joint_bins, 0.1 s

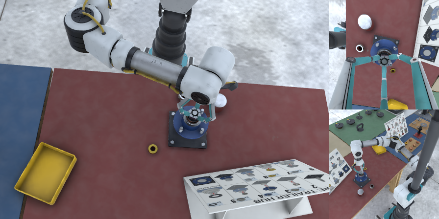R joints 103 5 -85 80 -84 97 -96, 491 142 157, 0 -1 -100, 99 -16 0, 29, tips 0 -20 198, 19 10 199, -19 11 199. Torso joints 284. Base. Camera 942 42 1116, -42 0 -91, -19 98 9

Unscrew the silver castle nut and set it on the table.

127 128 129 128 127 129 89 38 128 128 128 128 128 128 128 128 128 128 128 128 128
